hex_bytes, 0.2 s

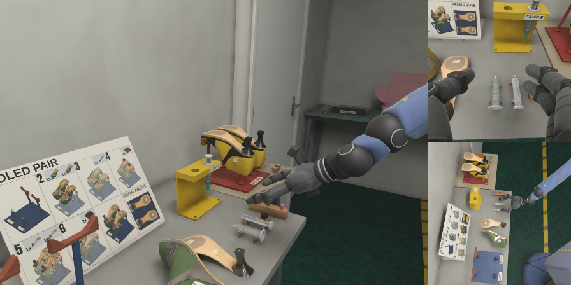R 143 375 792, -69 55 48, 57 0 82, 79, tips 0 -52 177, 15 50 178, -15 50 178. Base. Camera 1380, 1 28 96, 100 -2 0

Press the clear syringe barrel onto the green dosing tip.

7E87E683C8428197BD797800800800800800800800800800800800800
